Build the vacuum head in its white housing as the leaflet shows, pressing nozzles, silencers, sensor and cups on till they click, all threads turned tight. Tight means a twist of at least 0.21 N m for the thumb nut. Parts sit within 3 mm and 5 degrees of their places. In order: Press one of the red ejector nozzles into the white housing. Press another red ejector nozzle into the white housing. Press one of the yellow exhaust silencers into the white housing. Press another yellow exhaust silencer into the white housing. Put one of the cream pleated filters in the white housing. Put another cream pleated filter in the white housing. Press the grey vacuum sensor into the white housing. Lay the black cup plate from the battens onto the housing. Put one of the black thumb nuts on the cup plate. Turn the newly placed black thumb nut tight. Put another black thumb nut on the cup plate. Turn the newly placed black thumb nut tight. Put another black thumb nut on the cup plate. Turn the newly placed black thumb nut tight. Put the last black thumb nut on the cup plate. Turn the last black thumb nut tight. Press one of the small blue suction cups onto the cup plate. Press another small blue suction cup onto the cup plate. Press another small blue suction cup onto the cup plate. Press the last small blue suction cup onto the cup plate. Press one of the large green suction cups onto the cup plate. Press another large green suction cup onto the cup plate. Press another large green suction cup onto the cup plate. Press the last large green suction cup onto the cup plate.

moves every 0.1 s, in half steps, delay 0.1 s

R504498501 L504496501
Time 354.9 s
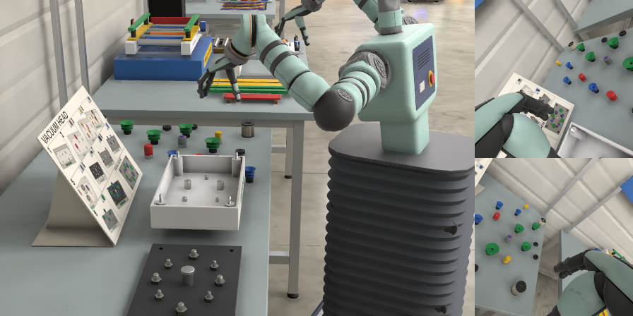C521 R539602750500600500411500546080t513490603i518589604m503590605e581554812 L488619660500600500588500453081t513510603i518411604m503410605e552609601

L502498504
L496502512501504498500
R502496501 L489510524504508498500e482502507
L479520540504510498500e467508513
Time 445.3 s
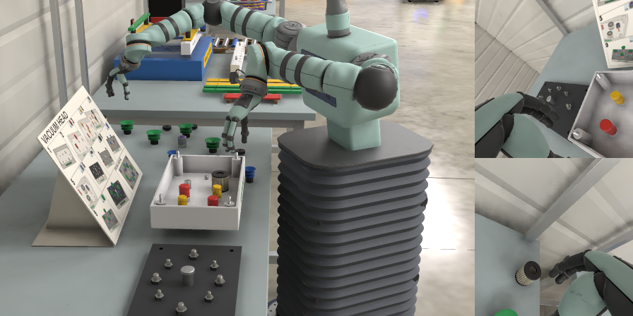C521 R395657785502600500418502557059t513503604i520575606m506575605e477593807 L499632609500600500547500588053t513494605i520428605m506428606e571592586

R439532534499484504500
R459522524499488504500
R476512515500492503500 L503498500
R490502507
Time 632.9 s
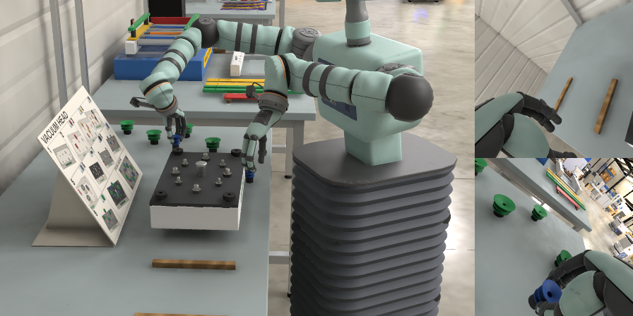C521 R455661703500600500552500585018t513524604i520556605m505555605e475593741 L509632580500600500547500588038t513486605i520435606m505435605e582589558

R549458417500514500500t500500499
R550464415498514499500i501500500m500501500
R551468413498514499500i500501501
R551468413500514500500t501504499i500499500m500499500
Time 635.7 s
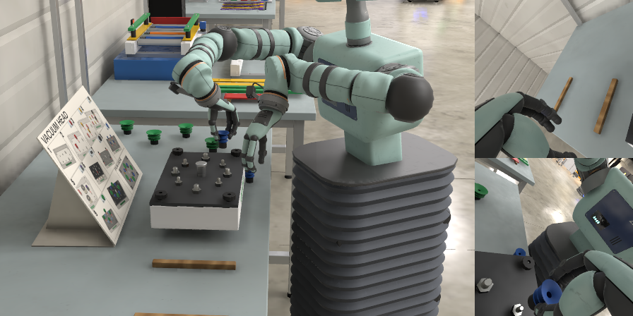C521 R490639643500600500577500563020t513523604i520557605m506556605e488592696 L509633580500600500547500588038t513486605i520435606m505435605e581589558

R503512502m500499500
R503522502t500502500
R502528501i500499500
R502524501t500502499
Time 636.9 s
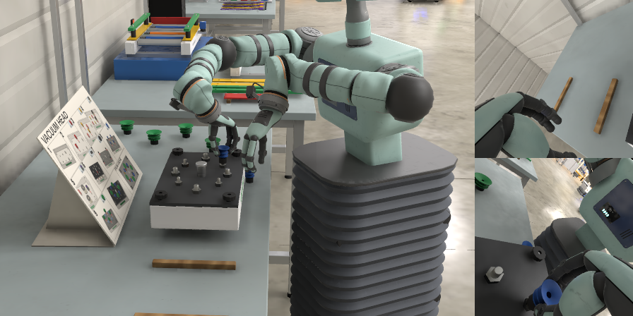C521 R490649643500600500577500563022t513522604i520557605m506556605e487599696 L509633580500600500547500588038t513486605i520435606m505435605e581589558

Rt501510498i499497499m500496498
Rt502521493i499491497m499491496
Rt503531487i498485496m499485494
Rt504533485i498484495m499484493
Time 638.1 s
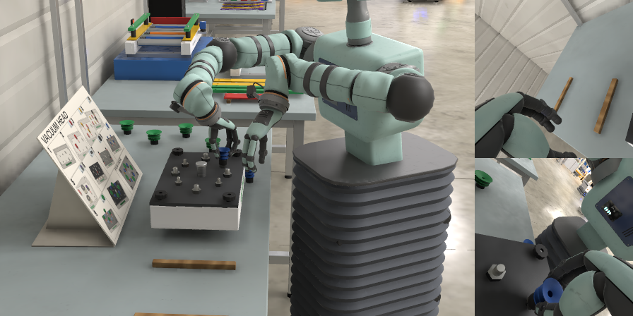C521 R490651643500600500578500563019t513524604i521555605m505555604e487600696 L509632580500600500547500588038t513486605i520435606m505435605e581589558

hold
R502514504
R502508504
R502498504
R502492504
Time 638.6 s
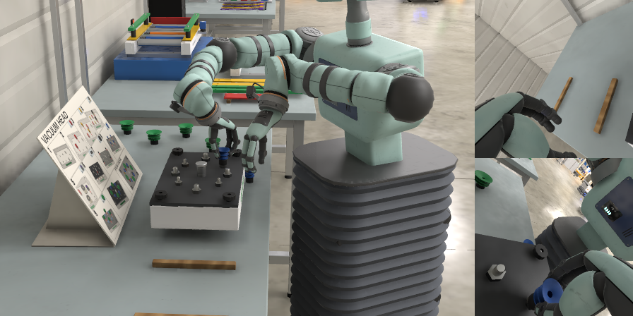C521 R490651643500600500577500563019t513524604i521555605m505555605e487600696 L509633580500600500547500588038t513486605i520435606m505435605e581589558

R504492505
hold
hold
Rt501517495i499492498m500492497
Rt500501500i500501500m500500501
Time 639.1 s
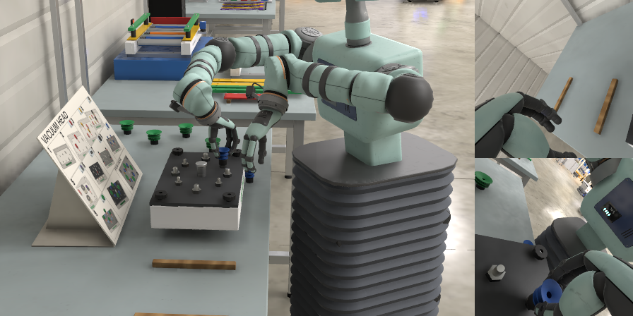C521 R490650643500600500577500563020t513522604i521556605m505555605e487600696 L509632580500600500547500588038t513486605i520435606m505435605e582589558

Rt500499500m500501500
Rt500499500i500502500m500502500
Rt500500499i500502500m500502499
Rt500499499i500503500m500503500
Rt500493499i500508500m500508500
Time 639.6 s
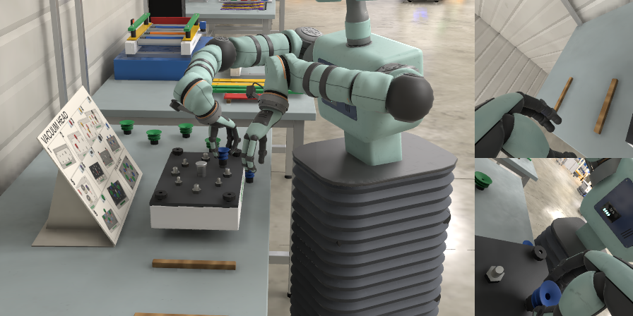C521 R490650643500600500577500563026t513519604i521558605m505557605e487599696 L509632580500600500547500588038t513486605i520435606m505435605e582589558

Rt500490500i500509500m500509500
Rt500492500i499507500
Rt500497500m500504500
hold
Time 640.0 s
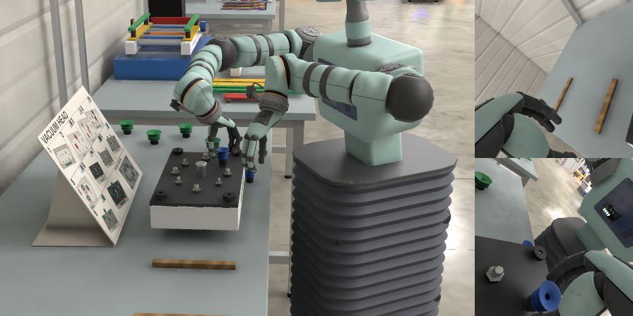C521 R490650643500600500577500563043t513511604i520567605m505567605e487599696 L509633580500600500547500588038t513486605i520435606m505435605e582589558

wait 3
R497494513 L502498514t500506500i500495500m500494500
R489492527 L501500531500504500500
R479486550 L500504556500510500500
R470482568500502500500e468492561 L499508577500514500500
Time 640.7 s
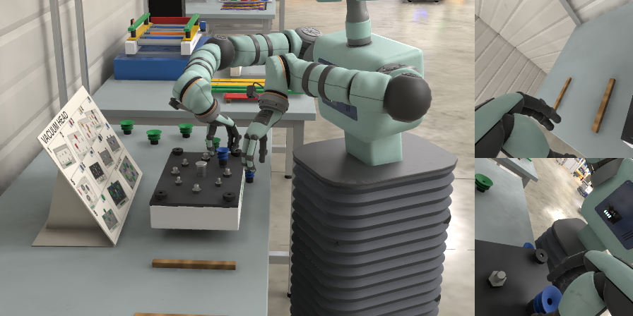C521 R488649646500600500577500563043t513511604i520567605m505567605e484598702 L509633584500600500549500587047t513490605i520431606m505430605e578589559

R462478582500504500500e467490573 L498510594500522500500
R458476591501504498500e471486584 L501512604500528500500
R458474594501506498500 L502514605500530500500
R458474594 L499514606500530500500
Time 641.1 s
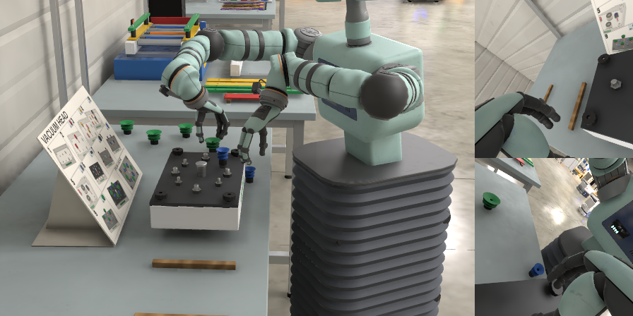C521 R479645664500600500579500561043t513511604i520567605m505567605e477595720 L509636604500600499563500577049t513491605i520430606m505430605e565589563

R458474594500504500500 L499514606500528500500
R455474594501506498500 L501512607501528498500e421512543
R455474594501506498500 L501512607503530500500
R456476593 L499514606502530501500
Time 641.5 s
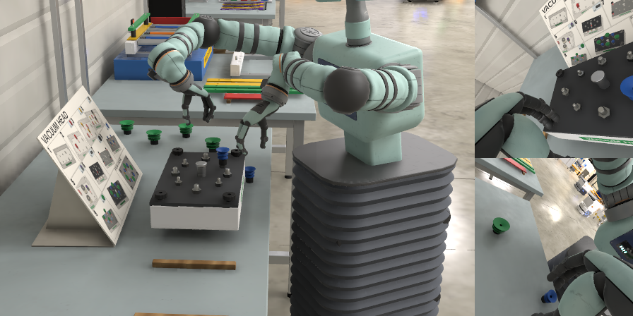C521 R469640684500600499582500558043t513511604i520567605m505567605e475589738 L508640627500600499579500562049t513491605i520430606m505430605e547590573

R458474591502504501500 L501514604502530501500
R458474591502506501500 L501514604501530498500e434526566
R463476585e517462541 L501514604500530500500e438532571
R467478573503504500500 L502516602502530501500e447534573
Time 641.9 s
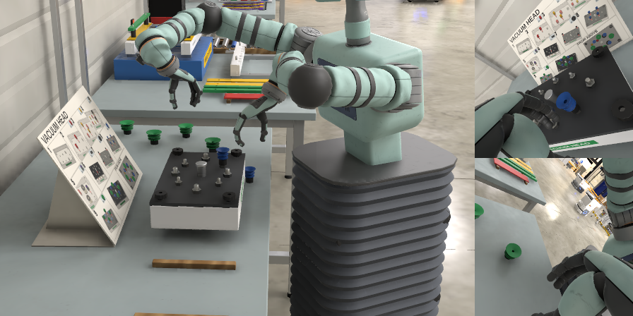C521 R459635704500600499584500554043t513511604i520567605m505567605e479581751 L508644650500600499591500542049t513491605i520430606m505430605e532592590

R475482552 L502520600503530500500e455544571
R487488530 L501530597503528500500e461558571
R496494512 L502544582502528501500
L501554564502526501500
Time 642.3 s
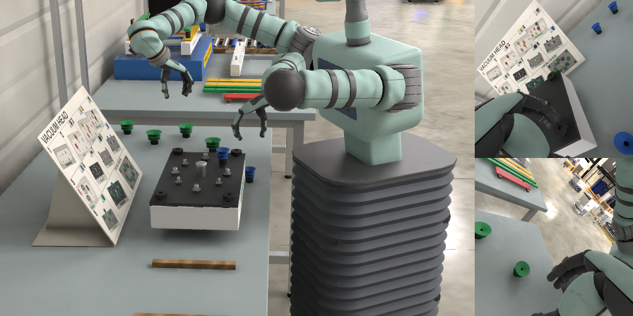C521 R454632714500600500585500553043t513511604i520567605m505567605e480578754 L507650672500600499598500521049t513492605i520430606m505430605e523603606

R504496498 L502554537504522501500
L502548514503516502500
L503538502502512501500e514564488
L503528500502508501500e513552487
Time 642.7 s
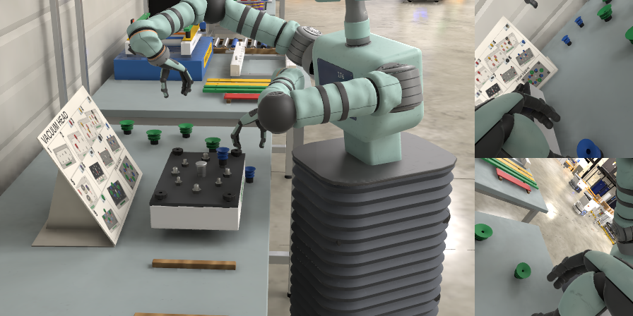C521 R454632714500600500585500553043t513511604i520567605m505567605e480578754 L507662680500600499600500506049t513492605i520430606m505430605e523617607

L503514500502504501500
L503504500500502500500
hold
hold
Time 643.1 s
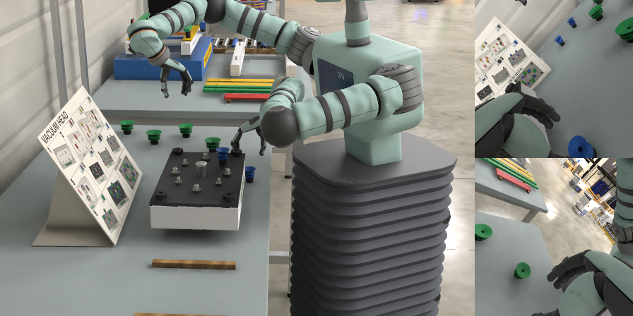C521 R454632714500600500585500553043t513511604i520567605m505567605e480578754 L507665680500600500600500503049t513492605i520430606m505430605e524621607

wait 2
R502496497 L502496497
R505496494 L501496496
L502496497
hold
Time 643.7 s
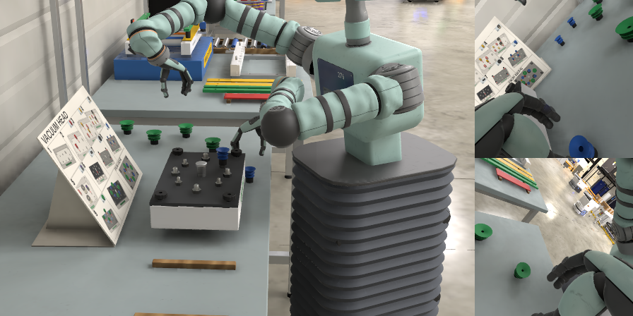C521 R454632714500600500585500553043t513511604i520567605m505567605e480578754 L507665680500600500600500503049t513492605i520430606m505430605e524621606

hold
L504510498
L502524497t500496500i500502500m500503500
L502544497t500490500i500508500m500508500
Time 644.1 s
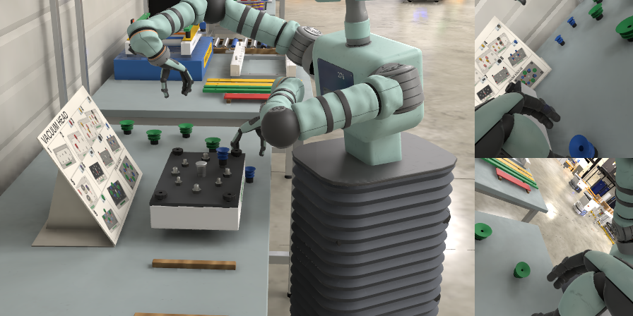C521 R454632714500600500585500553043t513511604i520567605m505567605e480578754 L507667679500600500600500503049t513491605i520430606m505430605e525623606

L502556497t500487500i500512500m500512500
L504548498t500496500i500506500m500506500
L504530498t500489498i499505499m500505499
L503514500t502475492i498512497m500511496
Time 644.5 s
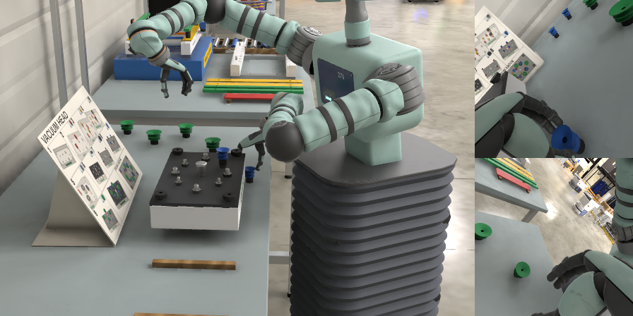C521 R454632714500600500585500553043t513511604i520567605m505567605e480578754 L507677679500600500600500503030t513482605i520440606m505439605e527631605

L503502500t504463483i498519494m500518493
Lt504466482i498520493m499518492
Lt504467483i498520493m499518493
Lt504472486m499516493
